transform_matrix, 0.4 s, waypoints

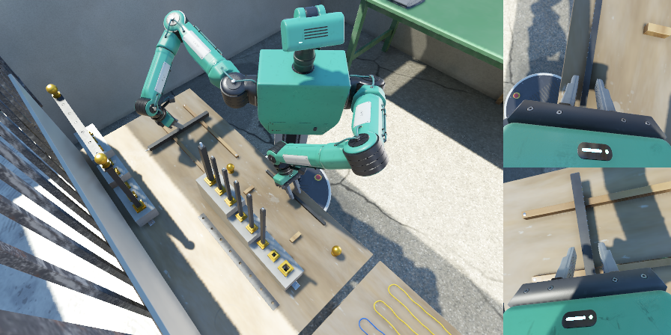R 25 -553 72, -35 36 -86, 71 70 0, 40. L 350 0 31, 35 36 -87, 70 -71 0, 30. Base. Camera 939 -102 1121, -54 -7 -84, -7 100 -3
right matrix: -0.609 0.711 -0.351 0.025 0.614 0.703 0.359 -0.553 0.502 0.003 -0.865 0.072; gripper: 0.040
left matrix: 0.616 0.705 0.353 0.350 0.608 -0.709 0.356 0.000 0.501 -0.005 -0.865 0.031; gripper: 0.030
base: 0.000 0.000 0.000

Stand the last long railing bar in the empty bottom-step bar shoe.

right matrix: -0.609 0.711 -0.351 0.025 0.614 0.703 0.359 -0.553 0.502 0.003 -0.865 0.073
left matrix: 0.615 0.705 0.354 0.351 0.610 -0.709 0.353 0.001 0.500 -0.002 -0.866 0.017
